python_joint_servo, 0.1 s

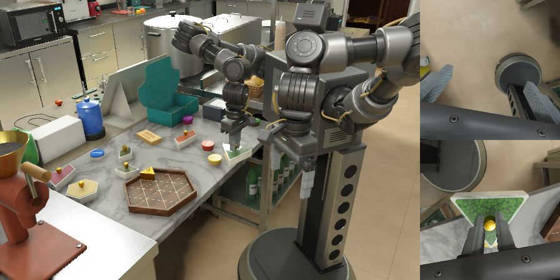R joints 116 1 -98 131 -68 14 -77, 326 -28 128, 0 0 -100, 88 48 0, 17. L joints -15 138 24 109 -74 44 132, 418 443 313, 0 0 -100, 0 -100 0, 110. Torso joints 664. Base. Camera 834 1008 789, -32 -81 -48, -92 38 -2
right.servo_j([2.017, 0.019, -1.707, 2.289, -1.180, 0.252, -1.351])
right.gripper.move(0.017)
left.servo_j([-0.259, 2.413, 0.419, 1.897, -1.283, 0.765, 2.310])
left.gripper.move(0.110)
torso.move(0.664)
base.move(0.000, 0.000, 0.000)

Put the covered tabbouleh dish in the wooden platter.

right.servo_j([2.019, 0.021, -1.705, 2.293, -1.180, 0.252, -1.349])
right.gripper.move(0.000)
left.servo_j([-0.258, 2.414, 0.421, 1.900, -1.283, 0.765, 2.313])
base.move(-0.005, 0.000, 0.083)
